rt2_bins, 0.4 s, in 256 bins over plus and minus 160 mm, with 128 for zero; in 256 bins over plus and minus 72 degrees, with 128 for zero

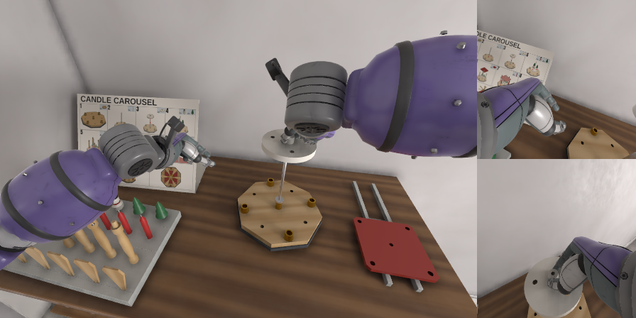R 608 -41 1066, 46 37 -81, 63 -78 0, 8, tips 17 30 124, 17 60 125, 6 45 63, -10 43 56. L 602 159 990, 36 -62 -69, -86 -51 1, 14, tips 15 -26 124, 15 -67 126, 7 -44 74, -10 -40 66. Base. Head 9 36. Camera 178 13 1312, 80 12 -59, 15 -99 0

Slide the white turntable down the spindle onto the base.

0 128 128 121 128 129 129 255 128 128 128 128 128 128 128 128 128 128 128 128 128 128 128 128 128 128 218 128 128 128 128 128 128 128 128 128 128 128 128 128 128 128 128 128
